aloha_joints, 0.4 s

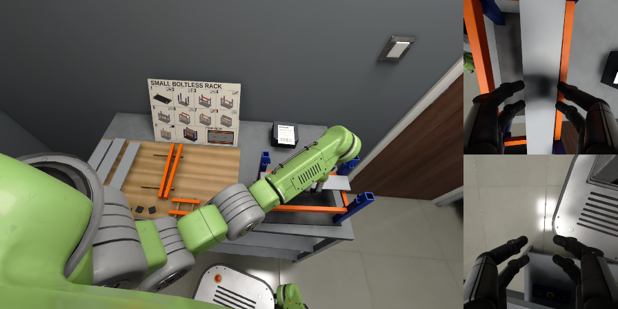R joints -20 -10 -11 54 151 46 94, 158 -221 516, -1 -21 -98, -31 93 -19, 40, tips 18 -28 147, 18 28 147, -18 28 147, -18 -28 147. L joints -39 14 56 34 130 126 10, 511 -113 974, 10 5 -99, 95 29 11, 50, tips 18 33 146, 18 -34 146, -18 -33 146, -18 33 146. Torso joints 787. Base. Head 20 55. Camera 100 23 1624, 54 20 -82, 34 -94 0
[-0.673, 0.248, 0.970, 0.596, 2.260, 2.197, 0.171, 0.40, 0.018, 0.033, 0.146, 0.018, -0.034, 0.146, -0.018, -0.033, 0.146, -0.018, 0.033, 0.146, -0.351, -0.168, -0.187, 0.935, 2.628, 0.795, 1.647, 0.31, 0.018, -0.028, 0.147, 0.018, 0.028, 0.147, -0.018, 0.028, 0.147, -0.018, -0.028, 0.147, 0.787, 0.000, 0.000, 0.000, 0.348, 0.958]

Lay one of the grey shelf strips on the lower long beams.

[-0.700, 0.210, 0.962, 0.638, 2.228, 2.141, 0.221, 0.28, 0.018, 0.023, 0.144, 0.018, -0.019, 0.143, -0.018, -0.019, 0.143, -0.018, 0.020, 0.143, -0.351, -0.168, -0.187, 0.934, 2.628, 0.795, 1.647, 0.32, 0.018, -0.028, 0.147, 0.018, 0.028, 0.147, -0.018, 0.028, 0.147, -0.018, -0.028, 0.147, 0.788, 0.000, 0.000, 0.000, 0.348, 0.958]
